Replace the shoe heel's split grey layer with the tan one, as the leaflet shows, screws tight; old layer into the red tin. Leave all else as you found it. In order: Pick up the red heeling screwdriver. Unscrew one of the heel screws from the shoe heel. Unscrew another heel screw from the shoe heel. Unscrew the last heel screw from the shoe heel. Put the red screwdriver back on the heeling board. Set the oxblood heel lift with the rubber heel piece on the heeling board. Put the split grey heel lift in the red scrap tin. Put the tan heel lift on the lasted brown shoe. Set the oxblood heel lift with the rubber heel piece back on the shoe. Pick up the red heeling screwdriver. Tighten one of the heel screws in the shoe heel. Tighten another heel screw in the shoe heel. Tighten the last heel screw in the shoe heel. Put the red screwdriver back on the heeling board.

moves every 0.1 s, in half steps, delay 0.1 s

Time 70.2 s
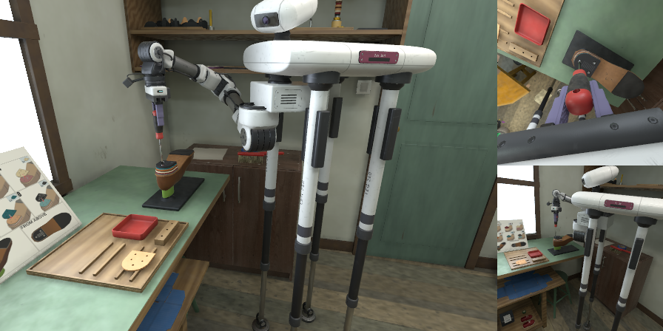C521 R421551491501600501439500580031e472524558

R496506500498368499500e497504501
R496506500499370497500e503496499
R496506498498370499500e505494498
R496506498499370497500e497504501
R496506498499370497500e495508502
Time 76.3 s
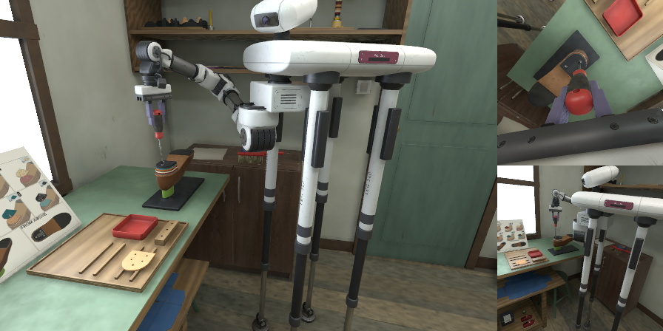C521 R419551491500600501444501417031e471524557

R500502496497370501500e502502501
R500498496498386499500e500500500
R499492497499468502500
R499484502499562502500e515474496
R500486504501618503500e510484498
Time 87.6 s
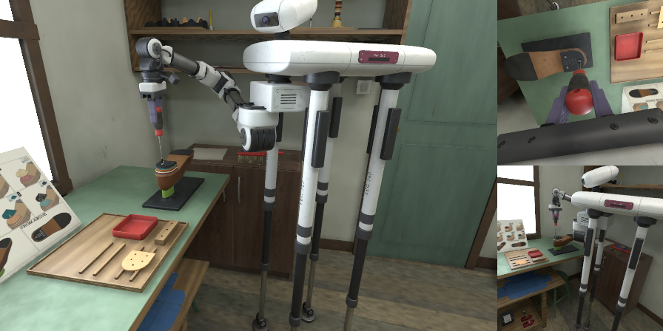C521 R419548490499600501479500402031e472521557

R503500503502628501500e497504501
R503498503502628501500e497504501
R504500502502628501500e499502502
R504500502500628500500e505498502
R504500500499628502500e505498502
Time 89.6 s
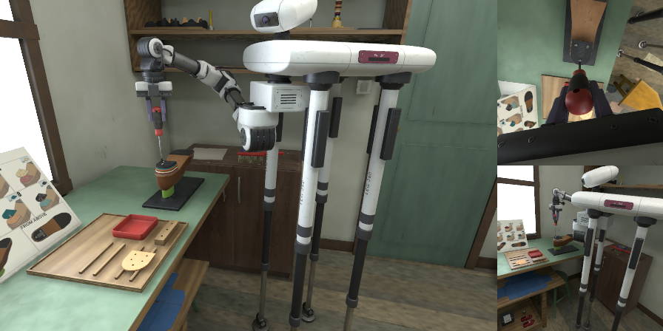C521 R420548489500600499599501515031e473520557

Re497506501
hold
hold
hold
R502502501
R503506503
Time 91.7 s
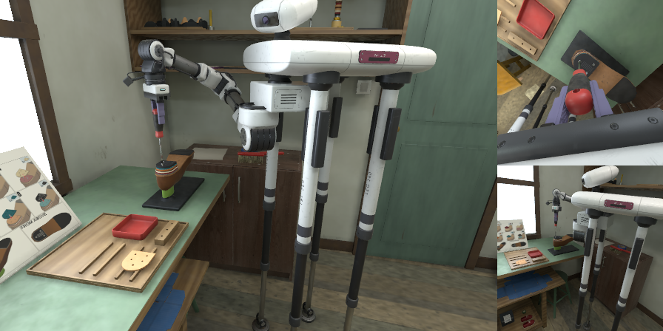C521 R421550491500600501429500570031e473523558

R496504500499374497500e497504501
R496504500498374499500e502500501
R496504498498374499500e497504501
R496504498499376497500e496504500
R497504497501376498500e496502498
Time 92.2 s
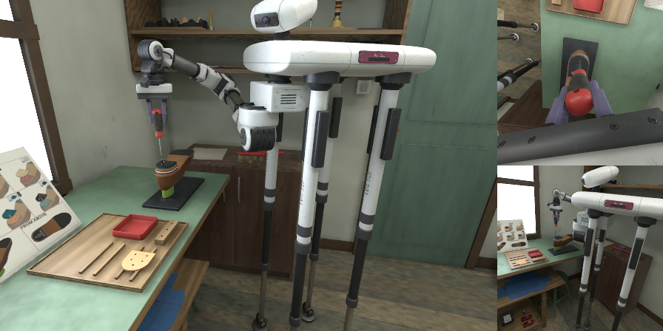C521 R420550491499600501405500470031e472523558

R497504497499374497500e500500500
R498504495499374497500e500498500
R500504496499374497500e496504500
R500504496500374500500e496506500
R502504496498374499500e489514500
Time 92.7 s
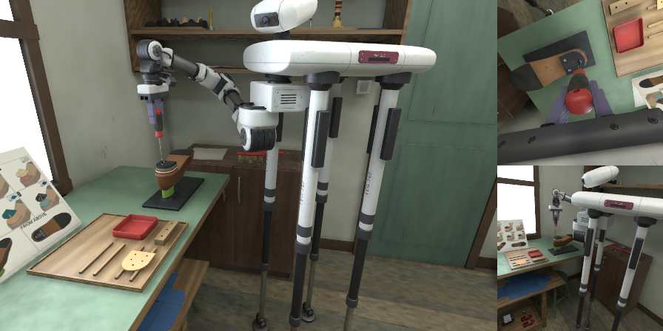C521 R419550491499600500481500402031e471523557

R502504496499382497500e488516501
R502504496501422498500
hold
R500504500500494500500
hold
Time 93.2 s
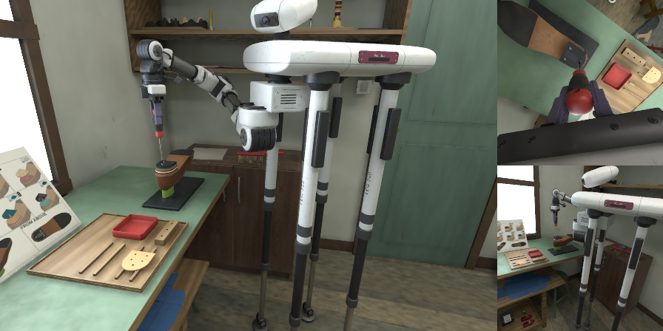C521 R419550490499600500555501417031e469526557

hold
R500492500
R500482500500508500500
R499482502500548500500e522462495
R500490504500592500500e528462497
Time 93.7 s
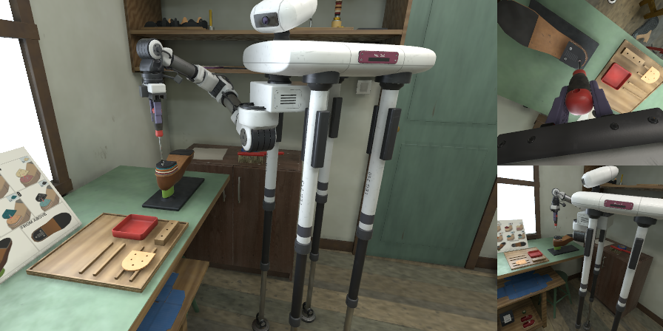C521 R419549490499600500554500416031e469526557

R499496508500618500500e518480499
R498500510500622500500e508498501
R497502512500622500500e505502502
R500500511502624501500e505502504
R501498512502624501500e505502504
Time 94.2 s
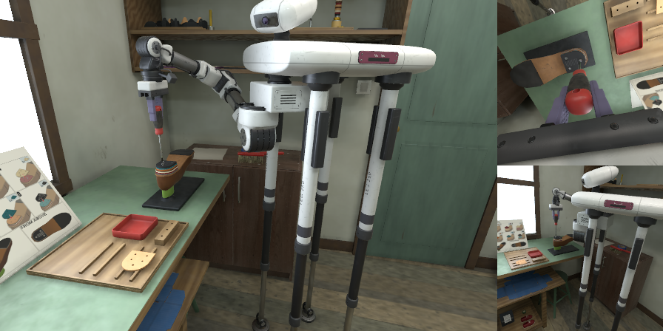C521 R419548492500600500465500406031e473521557

R501500512502624501500e506502505
R501500513499622502500e511502505
R502500514499622502500e511502505
R502498514500624500500e509500504
R501500512502624501500e507500503
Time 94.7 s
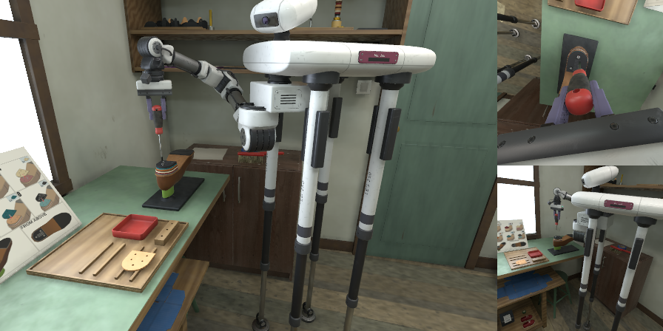C521 R419548495500600501403500476031e475521558

R501500512502624501500e507500503
R502500510502624501500e507500503
R500498509500624500500e507500503
R500500509500624500500e507502503
R499500508502624501500e507500503
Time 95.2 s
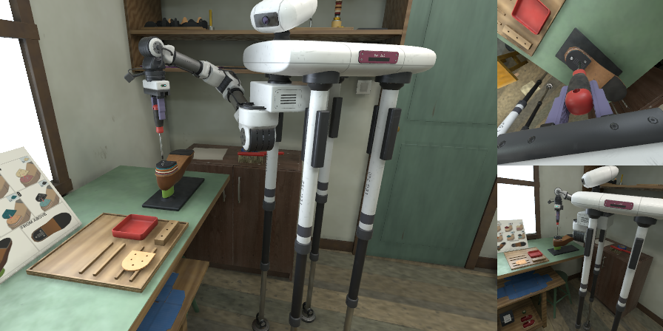C521 R420548498501600501441500581031e477521559

R499500508502624501500e505500502
R498500505502622501500e505498502
R498500505499622502500e505502502
R497500503501624503500e504500502
R497502503502624501500e502500501
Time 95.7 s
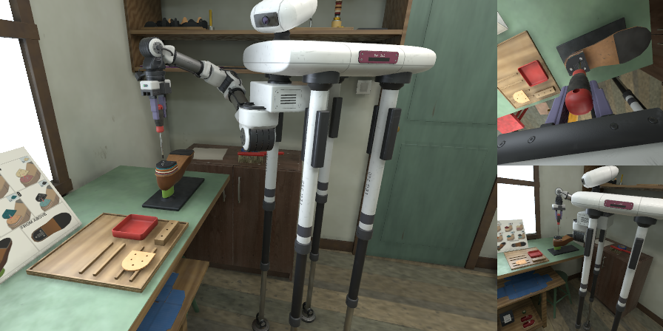C521 R419548499501600500542500591031e479521559

R497504503500624500500e502498501
R495504502500622500500e499504502
R495504502500608500500e500502500
R496504500500590500500e497504501
R497504501500564500500e502500501
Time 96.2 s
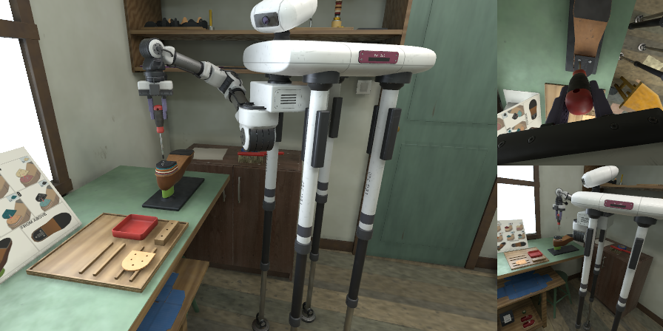C521 R418549500500600499600500509031e479521560

R500504500500540500500
R500502500500520500500
R500500500
hold
hold
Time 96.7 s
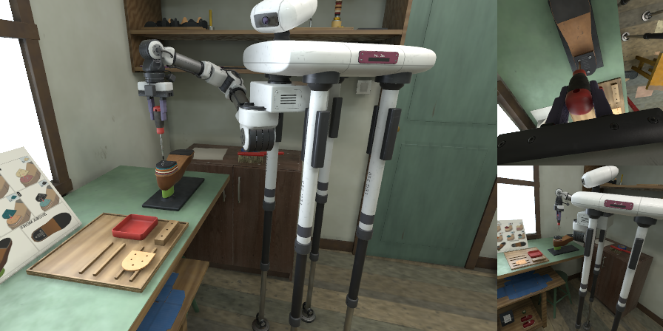C521 R418549500500600499597500476031e480521559

R500504500
R498510499
R497516501
R500518500502492501500
R503512499502452501500e496512505
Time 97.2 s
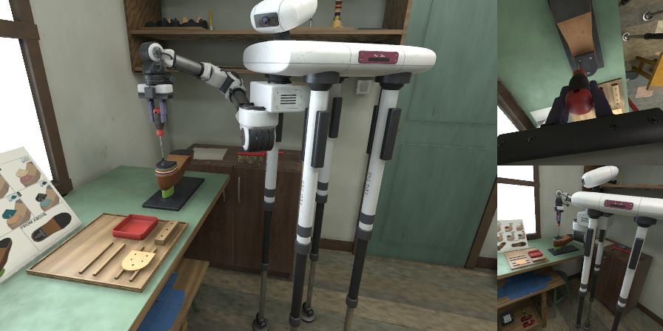C521 R417552500500600499597500476031e480521560

R504506500500404500500e489522506
R504506502500378500500e491518505
R503506503500372500500e498510504
R503506503500372500500e504502502
R501506503500370500500e499506502
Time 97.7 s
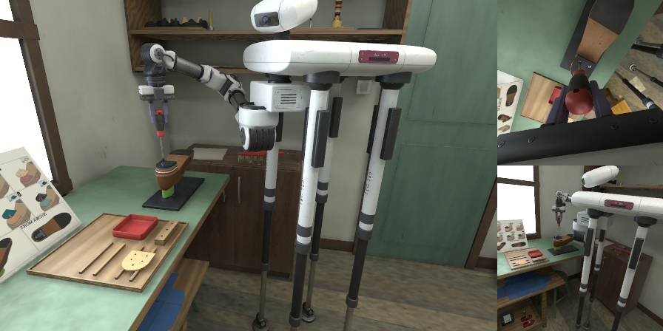C521 R419552500500600499581500558031e479524561

R500506504500370500500e503506503
R498506504498378499500e508496501
R498506504498420499500e512490499
hold
hold
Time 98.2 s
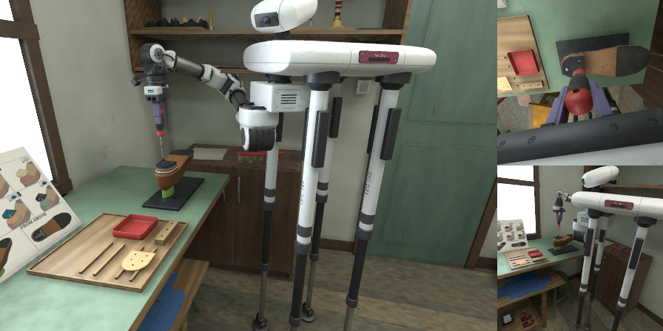C521 R419552501501600500504500600031e480523561

hold
R497506501500452500500e500506504
R497506501500404500500e496510505
R497506503498376499500e494512504
R497506503498374499500e499506502
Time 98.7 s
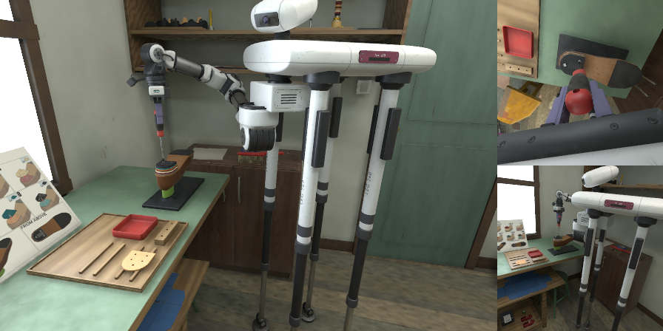C521 R419552502501600501464500593031e479524561

R495506502498374499500e507500503
R495506502498376499500e502502501
R494506499496376498500e497508503
R494506499496374498500e497506501
R495506498498374499500e497504501
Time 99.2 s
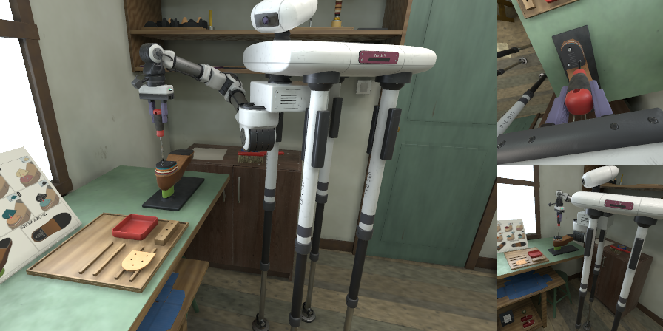C521 R418552502501600501401500512031e479524561

R497506497498374499500e495510502
R495506496498374499500e495508502
R497506497496374498500e503498499
R498506495497376497500e501496498
R499504493499376497500e496504500
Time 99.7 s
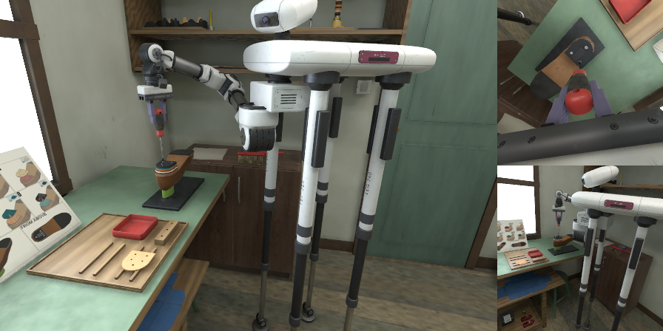C521 R417552502499600501435501424031e478524560

R501502494499374497500e496504500
R500500496499390497500e490512502
R501492498498472499500
R499486502500562500500e510478493
R503486503500616500500e516474494
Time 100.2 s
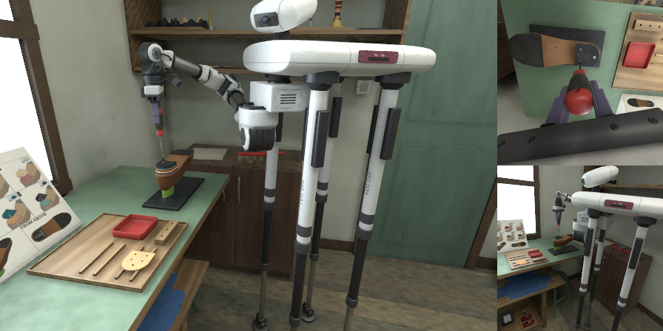C521 R417551501499600501505501400031e477524560

R503494503500628500500e507492499
R500500504499628502500e504500502
R500500504499628502500e504502502
R503498503500628500500e501504503
R505498502500628500500e504500502
